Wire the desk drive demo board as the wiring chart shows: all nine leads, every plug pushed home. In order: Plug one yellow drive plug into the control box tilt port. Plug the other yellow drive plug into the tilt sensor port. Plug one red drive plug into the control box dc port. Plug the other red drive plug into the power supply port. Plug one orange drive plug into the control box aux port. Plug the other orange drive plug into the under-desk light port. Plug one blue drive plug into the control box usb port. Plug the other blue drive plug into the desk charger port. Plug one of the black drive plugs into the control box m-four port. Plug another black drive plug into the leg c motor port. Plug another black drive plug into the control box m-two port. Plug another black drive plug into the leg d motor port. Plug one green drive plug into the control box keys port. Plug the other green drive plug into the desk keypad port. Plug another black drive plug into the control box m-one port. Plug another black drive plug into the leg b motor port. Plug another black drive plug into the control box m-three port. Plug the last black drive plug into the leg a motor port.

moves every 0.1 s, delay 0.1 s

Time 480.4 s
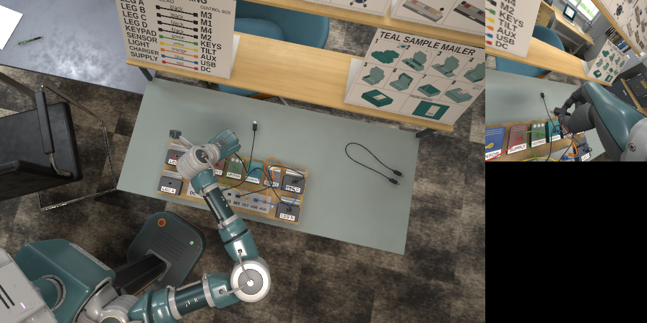C581 R479748300503600503570496571000t517536624i517557625m506545563r490543556l478542551e498701206

R470530449485480475500
R470531449487481476500
R471535451489482477500
R475543457492484478500
R479552466494486480500e489528526
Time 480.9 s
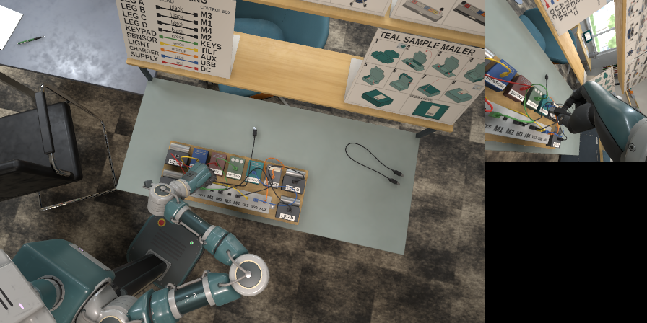C581 R466763273546588486539494592000t517536624i517557625m506545563r490543556l478542551e497704208

R486558478496489484500e486532526
R491560488497491488500e485534522
R496554495498495493500
R498542499
R500524507t502528487i505472486
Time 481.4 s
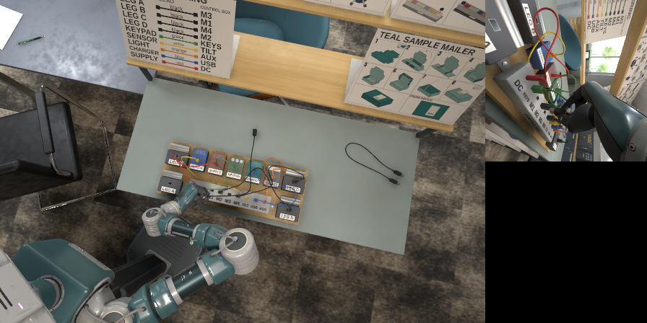C581 R459791260572569492516494599000t517536624i517557625m506545563r490543556l478542551e490721220

R502509514
R502502518
R502501516e498496505
R501500510e499495504
hold
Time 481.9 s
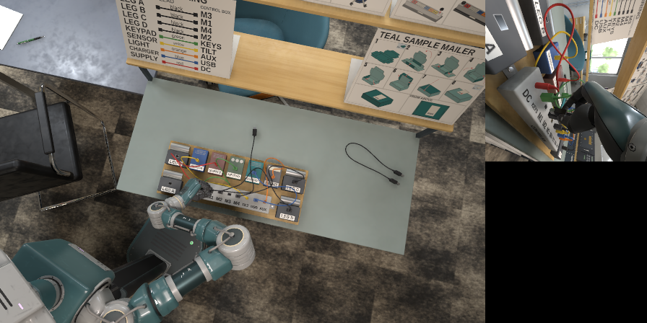C581 R461800266572569492516494599000t515536624i516557625m506545562r490543556l478542551e488725222

hold
hold
hold
hold
R500500500
hold
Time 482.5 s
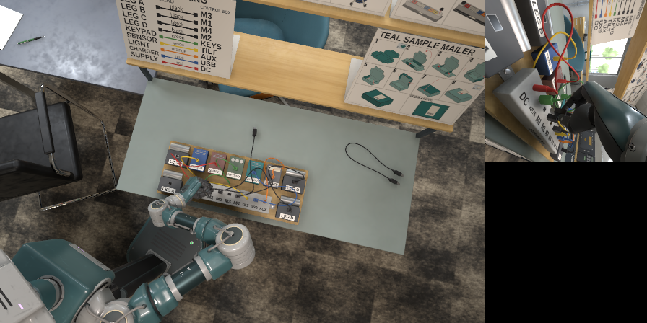C581 R461800268572569492516494599000t515536624i516557625m506545562r490543556l478542551e488724223

hold
hold
R498503501
R497506501499501501500
R497508501
R497507500
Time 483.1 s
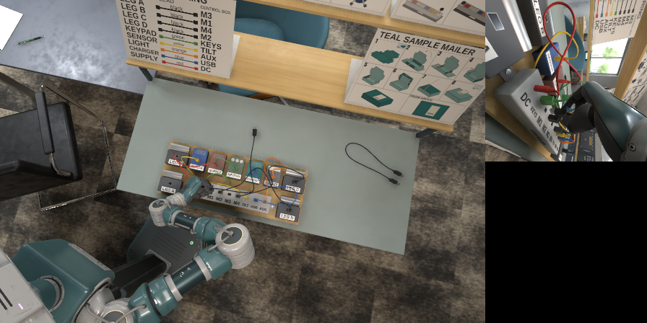C581 R461801268572569492516495599000t515536624i516557625m506545562r490543556l478542551e488725223

R498507499
R499505499
R499503499
hold
hold
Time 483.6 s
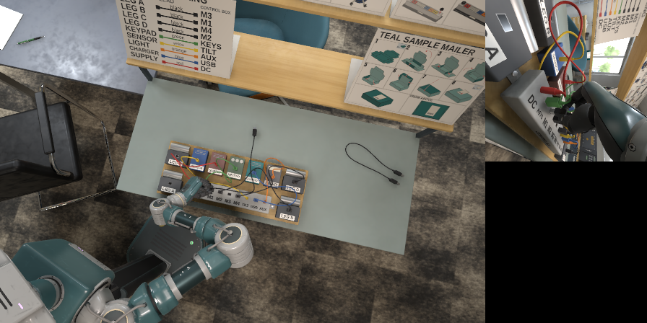C581 R461804268571569491517495598000t515536624i516557625m506545562r490543556l478542551e487727223

hold
R499503498501500499500t505532484i507468482
R499507497502500499500t506540477i509461475
R499509495503500499500t506541477i509460474
R499510493503500500500t507540477e501511492
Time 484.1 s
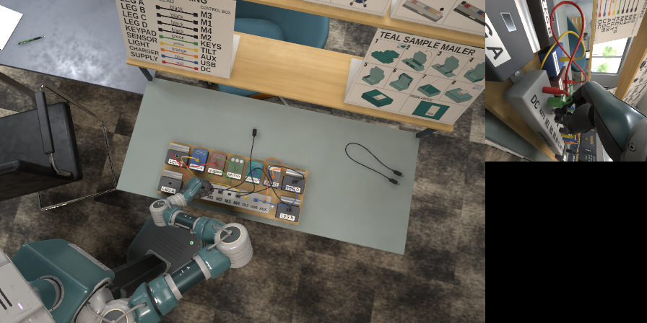C581 R461806268572569493517493598000t514537623i516557625m506545562r490543556l478542551e487728223

R500511493503500500500i509459473e502514489
R500513492502500499500e501517488
R501513493502500499500e501515489
R501511494e501512490
R501511493500500500500e501511490
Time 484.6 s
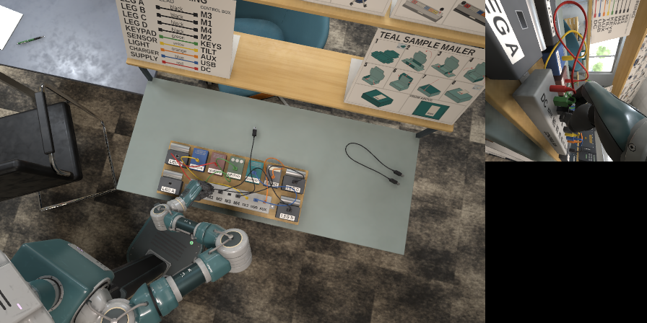C581 R461808266573569497517486598000t512543622i515562626m506545563r490543556l478542551e487734219

R501512493500500500500i511453472e501511489
R501512492e500511489
R501511492499500500500t510531481e501510489
Re500508492
R501510494
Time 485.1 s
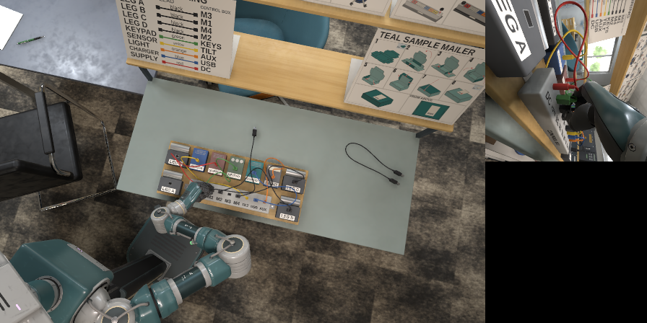C581 R461810265573568500516482597000t510549619i514568626m506545563r490543556l478542551e487738214

hold
hold
hold
R500503502498500500500t510526485i510450474
R500498508500500500500t509516492i509457481m500500502r500499502l500499501
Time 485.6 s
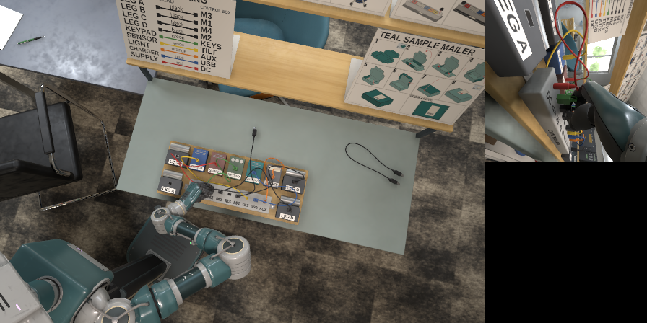C581 R461810265573568501516482597000t509549619i514568626m506545563r490543556l478542551e488739214

R500497508t506497501i503479494m500499507r500499503l501498505
R499497505t505484504i500498499m500500507r500498508l501497506
R495496503t505485503i500503499m500499509r500498507l501498506
R489492501t505487502
R483486501t502494501i500504500r500500502
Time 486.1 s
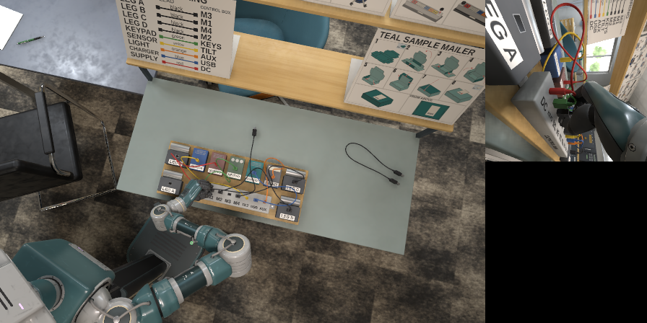C581 R460808268573569500516482597008t515531624i515564625m506543572r490540564l479539558e487738215

R479482502t500499500i500501500r500500502l500500502e494498513
R479476503l500500501e494496514
R481471503e496493513
R489467502e501488507
R495464501e505484503
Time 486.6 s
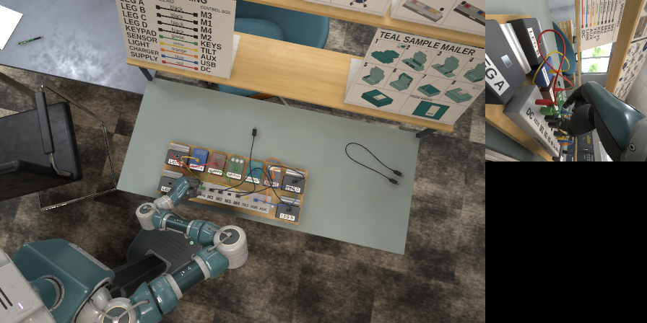C581 R451796269573569501516482597012t515528624i515566625m506543574r490540566l478539559e484737221

R499464499e507482501
R499466499e506483501
R499478500
hold
hold
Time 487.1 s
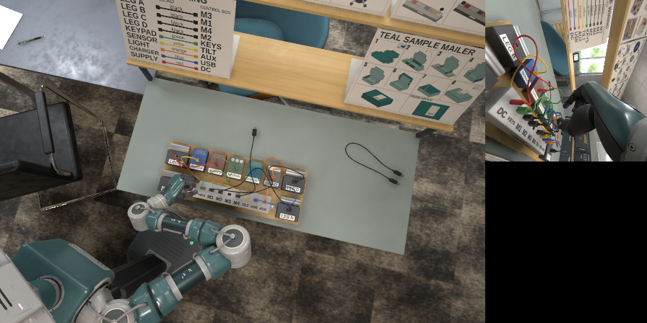C581 R450781269573569501516482597012t515528624i515566625m506543574r490540566l478539559e487729222

hold
Rt499499501i499502501
Rt499491502i499512502
Rt499477502i499526502
Rt500467499i500533498
Rt501470497i501526496
hold
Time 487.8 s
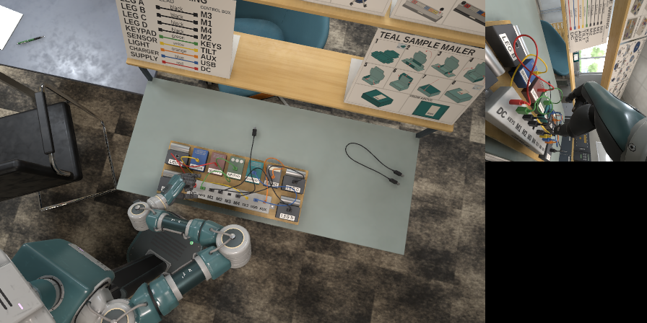C581 R451781269573568501516482597047t514506627i514592627m506543574r490540566l478539559e487729222

hold
hold
hold
R519499505501502501500t500510501i500495501
R540499510502506504500t500515501i500490501
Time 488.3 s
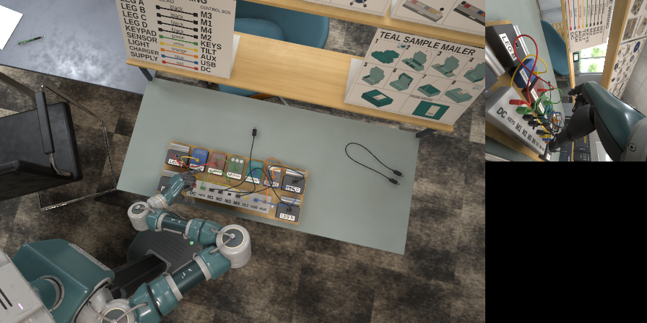C581 R451781269573568501516482597071t515488623i515605624m506543574r490540566l478539559e487729222

R548498511506515510500t500514499i500488501e521486467
R542498509510523515500t500511493i500487495
R537497510513525515500t500512486i500487488
R532498509512523512500t500510485i500487483
R520499504508514507500t501510489i501490488
